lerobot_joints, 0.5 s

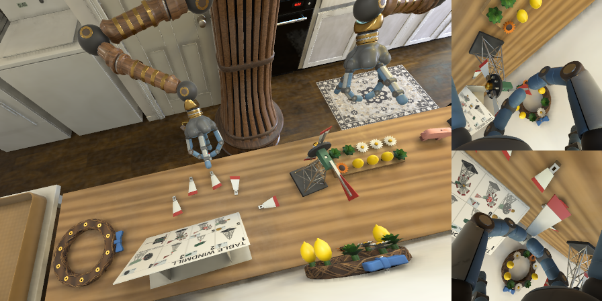R joints 82 88 -114 136 23 -51 -11, 640 -343 967, 73 9 -67, -5 100 7, 8, tips 0 -14 162, 135 0 164, 0 13 163, -137 0 164. L joints 62 84 -77 138 57 -90 -17, 649 236 1151, 64 -1 -77, -2 100 -3, 13, tips 0 16 163, 146 0 157, 0 -16 163, -146 0 158. Torso joints 334. Base. Camera 1043 -287 1754, -47 2 -88, 20 97 -9
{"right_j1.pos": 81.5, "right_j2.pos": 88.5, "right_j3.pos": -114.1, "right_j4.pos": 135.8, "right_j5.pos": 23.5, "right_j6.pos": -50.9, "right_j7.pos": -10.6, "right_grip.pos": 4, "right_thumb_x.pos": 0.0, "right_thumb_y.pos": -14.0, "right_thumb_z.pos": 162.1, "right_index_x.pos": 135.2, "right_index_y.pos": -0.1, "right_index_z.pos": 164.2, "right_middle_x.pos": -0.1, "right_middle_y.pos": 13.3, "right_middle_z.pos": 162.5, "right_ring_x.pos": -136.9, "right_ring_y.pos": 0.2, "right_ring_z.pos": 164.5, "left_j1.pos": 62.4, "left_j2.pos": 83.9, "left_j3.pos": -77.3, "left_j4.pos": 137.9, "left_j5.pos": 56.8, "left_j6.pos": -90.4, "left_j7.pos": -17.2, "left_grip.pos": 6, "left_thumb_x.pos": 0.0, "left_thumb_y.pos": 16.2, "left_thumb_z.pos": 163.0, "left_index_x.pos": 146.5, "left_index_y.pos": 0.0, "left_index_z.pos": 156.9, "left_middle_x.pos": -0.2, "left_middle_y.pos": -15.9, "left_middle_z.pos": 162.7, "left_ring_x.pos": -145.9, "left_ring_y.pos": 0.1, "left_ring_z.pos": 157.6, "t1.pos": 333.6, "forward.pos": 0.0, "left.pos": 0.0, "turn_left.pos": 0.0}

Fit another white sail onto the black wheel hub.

{"right_j1.pos": 71.3, "right_j2.pos": 77.7, "right_j3.pos": -119.5, "right_j4.pos": 139.6, "right_j5.pos": -4.6, "right_j6.pos": -66.0, "right_j7.pos": -13.6, "right_grip.pos": 0, "right_thumb_x.pos": 0.0, "right_thumb_y.pos": -12.1, "right_thumb_z.pos": 160.8, "right_index_x.pos": 135.3, "right_index_y.pos": -0.1, "right_index_z.pos": 164.2, "right_middle_x.pos": -0.5, "right_middle_y.pos": 10.7, "right_middle_z.pos": 160.0, "right_ring_x.pos": -137.0, "right_ring_y.pos": 0.2, "right_ring_z.pos": 164.4, "left_j1.pos": 62.4, "left_j2.pos": 83.9, "left_j3.pos": -77.2, "left_j4.pos": 138.0, "left_j5.pos": 56.8, "left_j6.pos": -90.4, "left_j7.pos": -17.2, "left_grip.pos": 6, "left_thumb_x.pos": 0.0, "left_thumb_y.pos": 15.5, "left_thumb_z.pos": 163.0, "left_index_x.pos": 146.5, "left_index_y.pos": 0.0, "left_index_z.pos": 156.9, "left_middle_x.pos": -0.2, "left_middle_y.pos": -15.8, "left_middle_z.pos": 162.8, "left_ring_x.pos": -145.4, "left_ring_y.pos": 0.1, "left_ring_z.pos": 158.3, "t1.pos": 333.0, "forward.pos": 0.0, "left.pos": -0.1, "turn_left.pos": 0.0}
